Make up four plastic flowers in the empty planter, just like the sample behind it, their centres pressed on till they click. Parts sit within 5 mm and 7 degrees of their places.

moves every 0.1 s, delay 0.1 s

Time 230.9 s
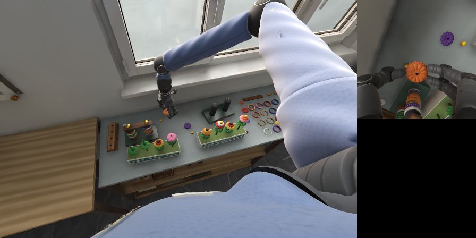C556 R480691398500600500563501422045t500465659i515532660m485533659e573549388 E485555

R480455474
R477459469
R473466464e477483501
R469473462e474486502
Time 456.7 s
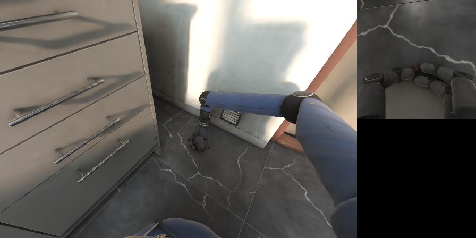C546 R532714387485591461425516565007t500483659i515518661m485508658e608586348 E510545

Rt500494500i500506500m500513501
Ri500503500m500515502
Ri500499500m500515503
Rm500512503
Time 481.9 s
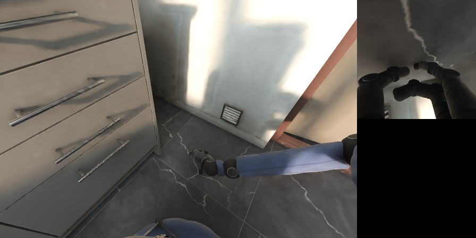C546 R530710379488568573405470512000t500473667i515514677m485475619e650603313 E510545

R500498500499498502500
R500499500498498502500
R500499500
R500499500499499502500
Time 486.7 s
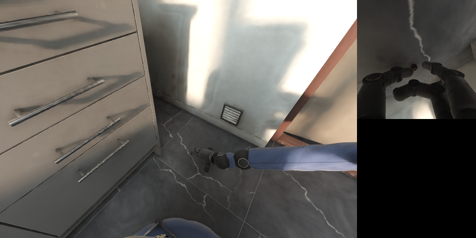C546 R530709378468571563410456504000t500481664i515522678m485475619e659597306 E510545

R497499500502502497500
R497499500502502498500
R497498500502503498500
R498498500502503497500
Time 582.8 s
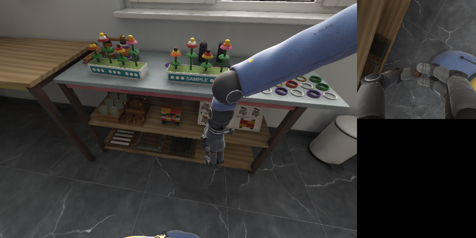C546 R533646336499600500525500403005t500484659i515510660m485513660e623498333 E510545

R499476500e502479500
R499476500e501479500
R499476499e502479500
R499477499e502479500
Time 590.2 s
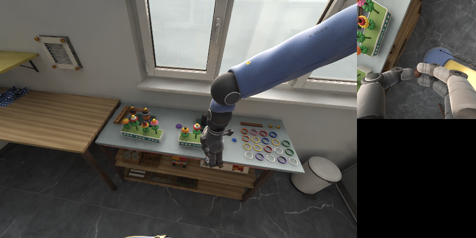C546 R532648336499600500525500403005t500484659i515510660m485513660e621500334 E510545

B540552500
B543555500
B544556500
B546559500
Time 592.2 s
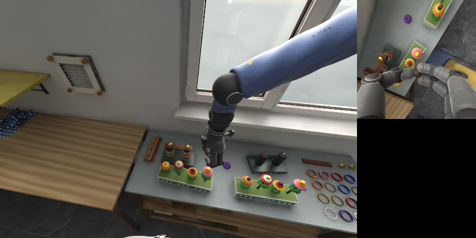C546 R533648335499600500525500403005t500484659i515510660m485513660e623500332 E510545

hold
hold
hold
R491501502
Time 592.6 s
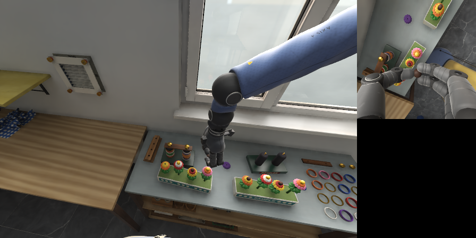C546 R532648336499600500525500403005t500484659i515510660m485513660e621500334 E510545

R483504503i500498498m500497499
R472511504
R463518506e464516524
R455523508
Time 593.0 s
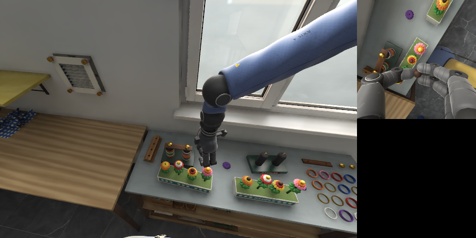C546 R522652338500600500525500403005t500484658i515510659m485513660e611504341 E510545

R452524509
R451526508
R452526508e453526522
R453526508e454525519
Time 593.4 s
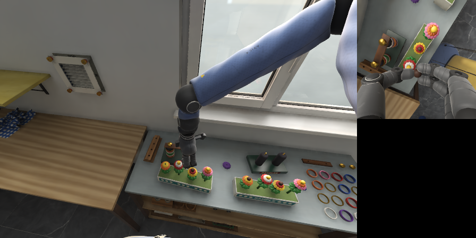C546 R503664342500600500525500403005t500484658i515510659m485513660e590514352 E510545

R453526509e453526516
R453527509500500500500
R454528508
R458530507
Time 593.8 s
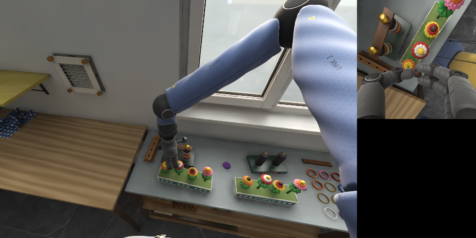C546 R484676346501600499525499403005t500484658i515510659m485513660e570526359 E510545

R464530507
R475526505
R486519502
R494510500
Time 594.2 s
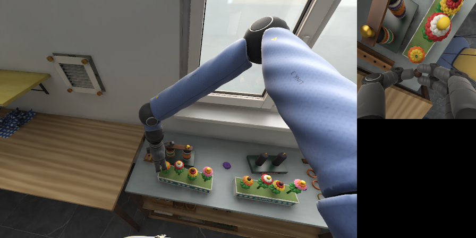C546 R473687349501600499525499403004t500485658i515510659m485513660e560537361 E510545

R498503499
hold
hold
hold
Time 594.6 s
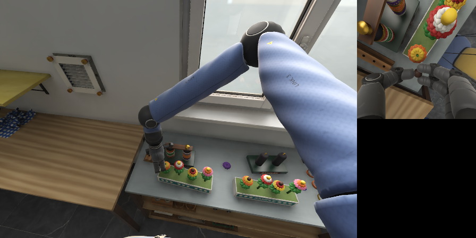C546 R473688349500600500525500403004t500485658i515510659m485513660e559538361 E510545

hold
R498499499
Ri500499500m500496498e498498500
hold
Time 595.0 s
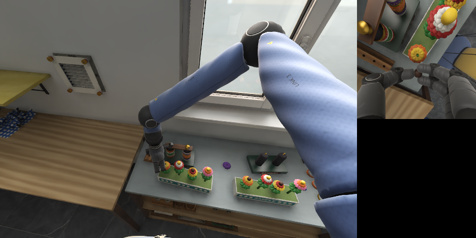C546 R472688349500600500525500403004t500485658i515510659m485513660e558537361 E510545

hold
hold
hold
hold
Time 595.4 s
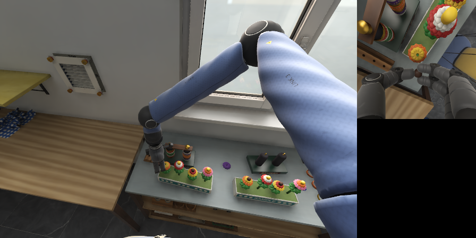C546 R472688349500600500525500403004t500485658i515510660m485512660e558537361 E510545

hold
hold
R508501502
R517503506
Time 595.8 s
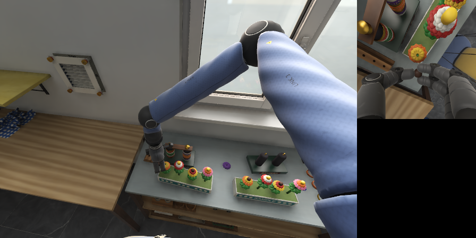C546 R474689349500600500525500403004t500485658i515510660m485512660e560537361 E510545

R521504507
R519504506
R511503504
R502503501
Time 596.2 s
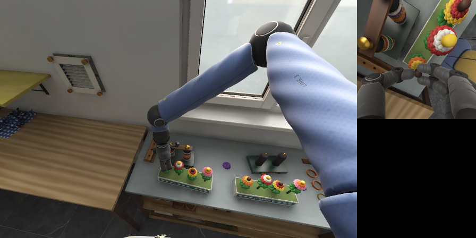C546 R481691352500600500525500403004t500485658i515510660m485512660e566538361 E510545

R498503499
R498503499
R499503499
R500503499
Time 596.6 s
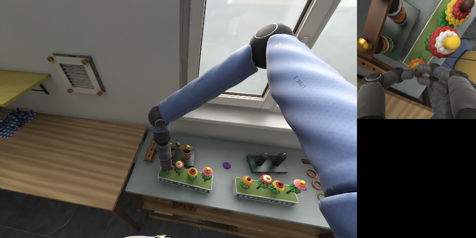C546 R481692352500600500525500403004t500485658i515510660m485512660e566539361 E510545

hold
hold
hold
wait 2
Rt500501499i500499500m500498499
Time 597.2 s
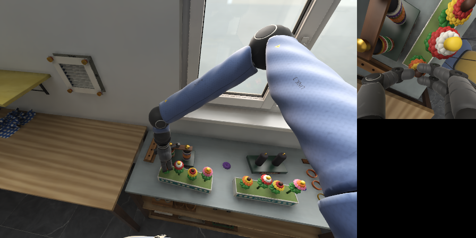C546 R481693352500600500525500403004t500485658i515510660m485512660e566540361 E510545

Rt500501500i500499500m500499500
Rt500498500i500502500m500502500
Rt500497500i500503500m500503500
Rt500496500i500505500m500504500
Rt500494500i500510500m500507500
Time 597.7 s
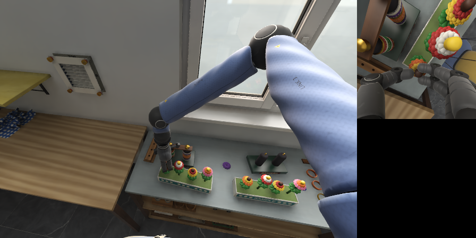C546 R481693352500600500525500403009t500482658i515512660m485515660e566540361 E510545

Rt500496500i500510500m500507499
Ri500509500m500506499
Ri500505501m500503500
Ri500500501m500500501
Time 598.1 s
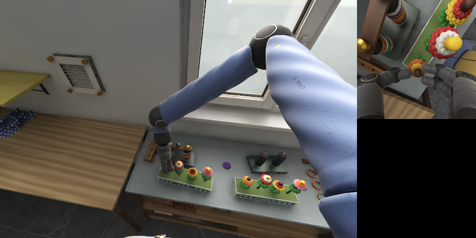C546 R481693352500600500525500403022t500478658i515523660m485522660e566540361 E510545

hold
Ri500498500m500498500
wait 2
R499492499
R499486500
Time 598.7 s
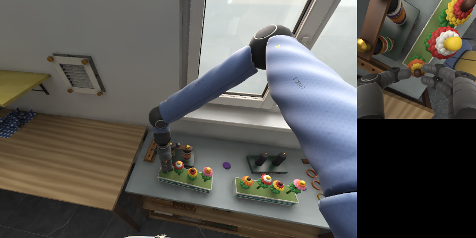C546 R481692352500600500525500403020t500478658i515521660m485521660e566539361 E510545

R498487503
R496493508e496494499
R494497515
R494499518
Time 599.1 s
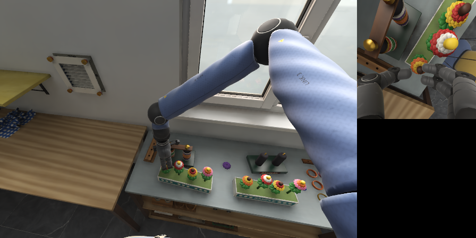C546 R480688356500600500525500403020t500478658i515521660m485521660e565535361 E510545

R494500516
R495502511
R497505505
R499508501
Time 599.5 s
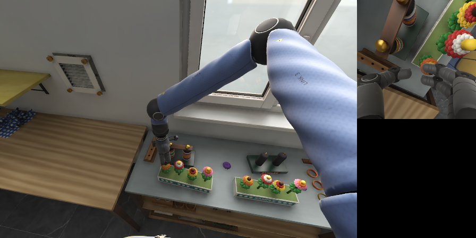C546 R479689361500600499525499403020t500478658i515521660m485521660e564536361 E510545

R499508499
R499507500
R499506500
R499508499
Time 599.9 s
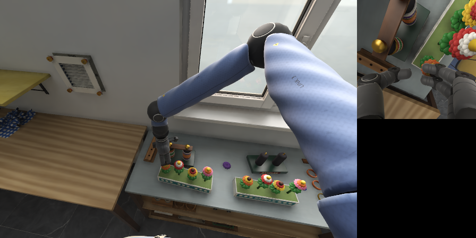C546 R479692361500600499525499403020t500478658i515521660m485520659e564539361 E510545

R499511499m500501501
R499512499i500500501
R500514499m500502502
R500517499i500501502m500502503
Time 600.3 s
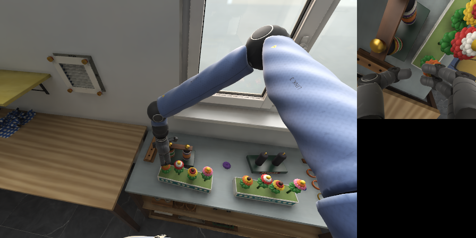C546 R478693361501600497525497403018t500478658i515519658m485519658e563540362 E510545

R500517499i500502503
Ri500502504m500503504
Rm500504505
Ri500502505
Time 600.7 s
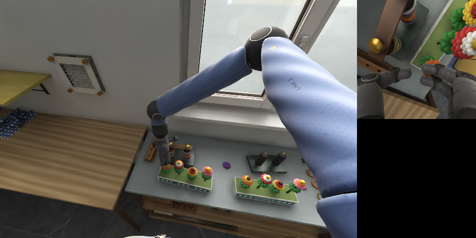C546 R478693362501600495525495403018t500478658i515519658m485519658e563541362 E510545

Rm500504505
Ri500502506m500504506
R501516498t500497500i500505505m500507505
R501510498i500505505m500507505
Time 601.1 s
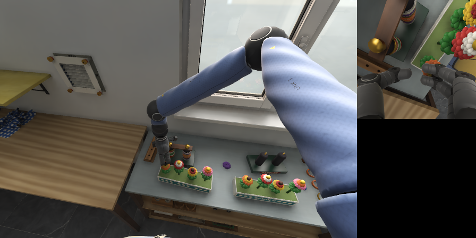C546 R478693362501600495525495403020t500477658i515520660m485520660e563541362 E510545

R501504499i500506504
R500498499m500505503e503495500
R500493498i500502501e500491499
R499489498e503490499
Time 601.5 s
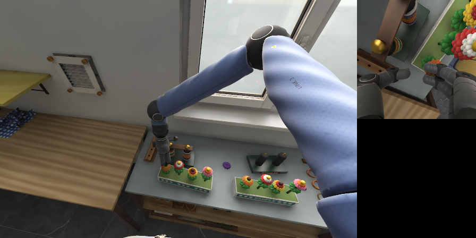C546 R479693361501600498525498403028t500475658i515526664m485527664e563539361 E510545

R499487497i500499498m500498498
R501487495i500498497m500496497
R502494489i500498497m500496497
R503498483m500498498
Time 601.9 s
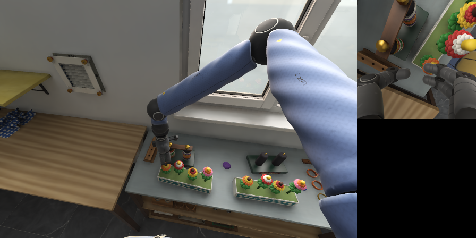C546 R479688359500600500525500403026t500475658i515524661m485524661e565536361 E510545

R504500480i500499499
R504501481
R503502485
R501505492
